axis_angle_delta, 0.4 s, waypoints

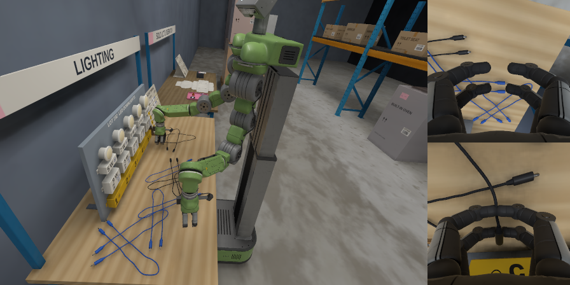R 546 -219 805, 1 0 -100, 3 100 0, 0, tips 19 -7 129, 18 3 129, -18 10 128, -18 -10 128. L 272 489 918, 0 -1 -100, -18 98 -1, 22, tips 18 19 130, 18 -19 131, -18 -19 131, -18 19 131. Base. Camera 239 1014 1636, -5 -84 -54, -100 0 10

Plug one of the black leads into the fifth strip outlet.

right position: 0.0 0.0 0.2; rotation: -0.53 0.82 0.19 0.1; thumb: 0.0 1.3 -0.9; index: 0.0 -1.9 -1.4; middle: 0.0 -1.9 -1.2; ring: 0.0 1.9 -1.3
left position: 0.0 0.0 0.0; gripper: 2.2; thumb: 0.0 0.0 0.0; index: 0.0 -0.1 0.0; middle: 0.0 -0.1 0.0; ring: 0.0 0.1 0.0
base: 0.0 0.0 0.0
